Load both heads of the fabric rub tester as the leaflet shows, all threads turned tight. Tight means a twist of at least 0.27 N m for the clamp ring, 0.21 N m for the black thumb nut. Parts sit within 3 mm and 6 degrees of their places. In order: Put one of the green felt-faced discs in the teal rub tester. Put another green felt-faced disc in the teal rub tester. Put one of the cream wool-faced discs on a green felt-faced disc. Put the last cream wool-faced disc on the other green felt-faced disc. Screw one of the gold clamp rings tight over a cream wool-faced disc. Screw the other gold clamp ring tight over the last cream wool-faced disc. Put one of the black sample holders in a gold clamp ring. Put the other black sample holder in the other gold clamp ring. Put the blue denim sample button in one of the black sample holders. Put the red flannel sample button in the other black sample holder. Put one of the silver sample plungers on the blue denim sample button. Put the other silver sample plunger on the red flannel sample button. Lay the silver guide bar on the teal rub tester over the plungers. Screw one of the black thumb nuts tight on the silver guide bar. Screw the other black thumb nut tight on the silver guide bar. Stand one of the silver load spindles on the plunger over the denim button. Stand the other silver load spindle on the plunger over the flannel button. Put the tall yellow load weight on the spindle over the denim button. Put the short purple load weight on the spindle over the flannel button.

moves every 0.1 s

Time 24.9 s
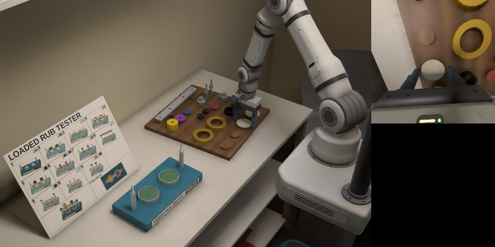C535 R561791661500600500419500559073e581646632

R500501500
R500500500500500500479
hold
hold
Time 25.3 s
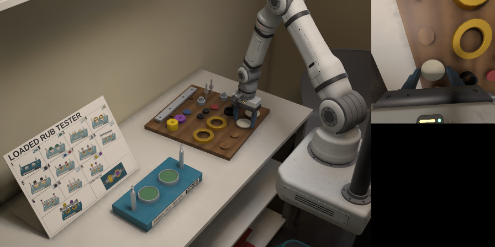C535 R561791661500600500419500559064e580646632

hold
hold
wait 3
R500492500
R499482499
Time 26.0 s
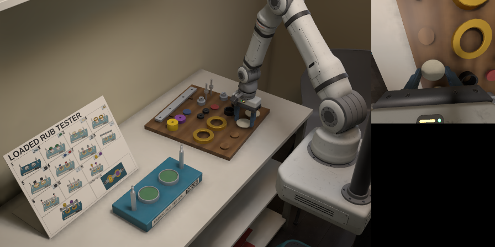C535 R561790661500600500419500559060e581646631

R494471493
R488466484
R478471472
R470480463
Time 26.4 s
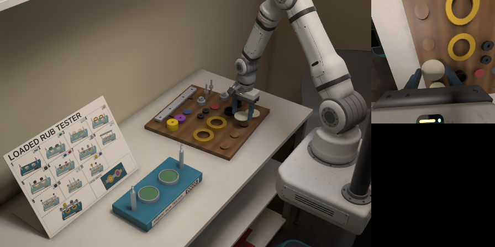C535 R556778655500600500419500559060e582637621

R465486458
R464487457
R465487457
R466487457
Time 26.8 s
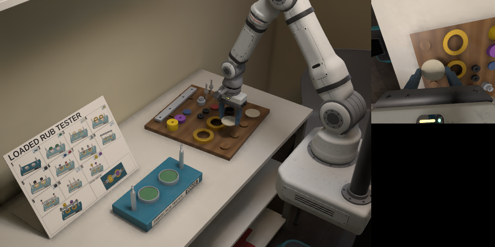C535 R544773640500600500419500559060e576632608

R465487458
R465486458
R465487458
R465487457
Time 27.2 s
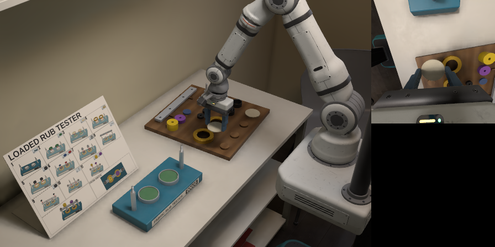C535 R528767620500600500419500559060e571630596

R465487457
R465486457
R465486458
R465487458
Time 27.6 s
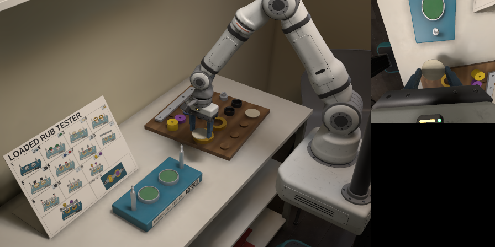C535 R516762604500600500419500559060e568629585

R465487458
R465487458
R466487457
R466487457
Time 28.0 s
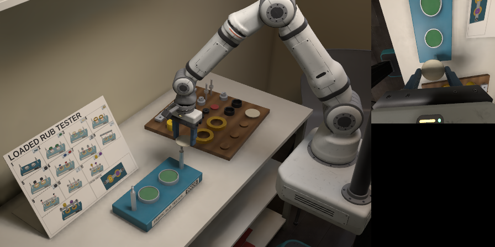C535 R500756585500600500419500559060e563631576

R465487458
R465487458
R465487458
R466489457
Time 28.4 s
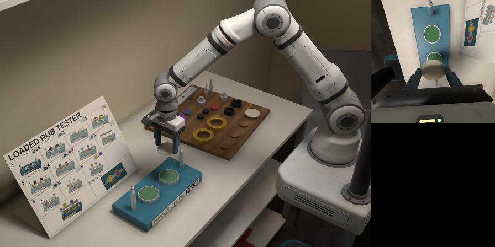C535 R485750567501600500419500559060e558635568

R466498458
R469511462
R478530473
R488545486
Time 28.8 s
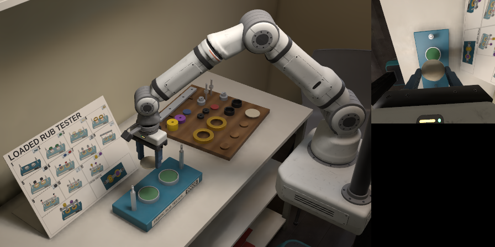C535 R473754552501600500419500558060e549644560

R496553495
R499551499
R501541500
R501529501
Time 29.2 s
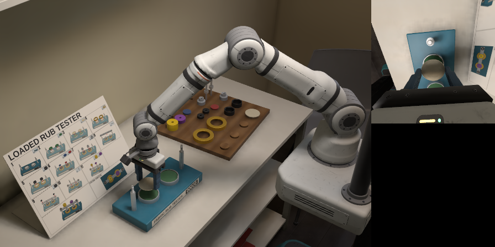C535 R472775550500600500419500558060e541654558

R501515501
R500505500
hold
hold
hold
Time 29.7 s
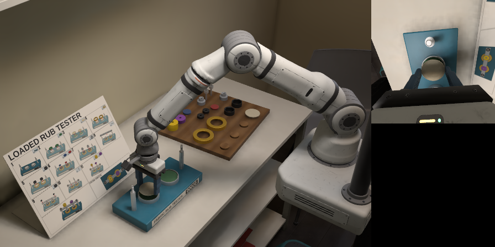C535 R472779550500600500419500558060e539657558

R500505500
R500511501
R500513501
R500509500
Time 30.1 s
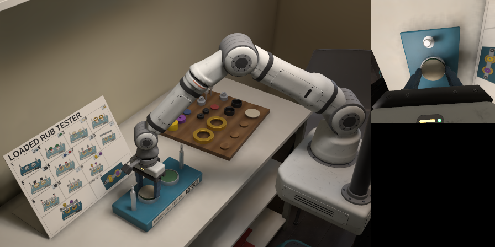C535 R472782551500600500419500558060e538659558

R500505500
R500503500
R500502500
hold
hold
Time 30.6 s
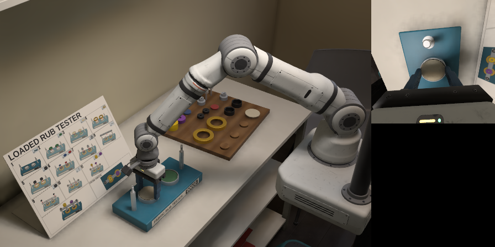C535 R472784551500600500419500558060e537660558

R500500500500500500510
hold
hold
hold
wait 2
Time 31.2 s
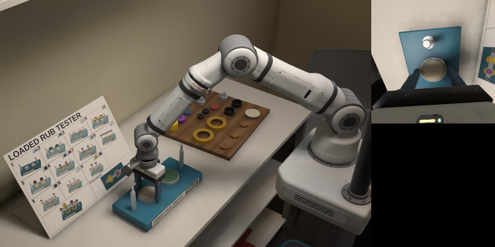C535 R472784551500600500419500558070e537660558

R502492502
R505486505500500500503
R514487518
R525494532
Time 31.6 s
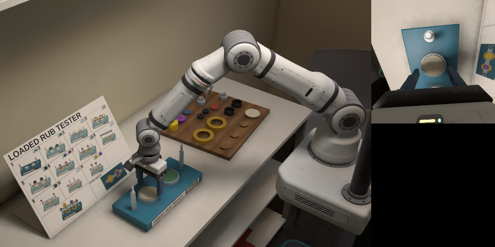C535 R474780554500600500419500558073e540656560

R532498542
R535499544
R536499544
R536499545
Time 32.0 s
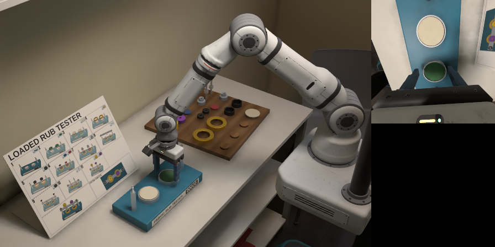C535 R488779571500600500419500558073e545648570

R536498545
R535498545
R535498545
R535499545
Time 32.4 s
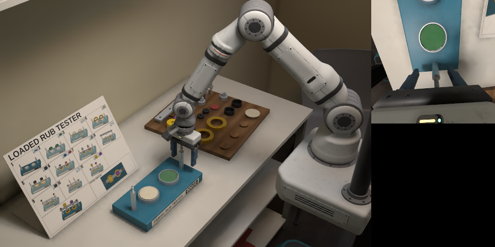C535 R502779590500600500419500559073e551642581

R536499545
R536499544
R535499544
R535499545
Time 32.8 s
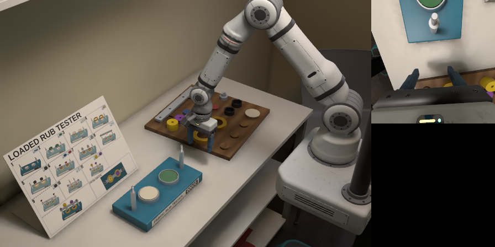C535 R517779608500600500419500559073e558639593

R535499545
R536498545
R536499544
R535499545
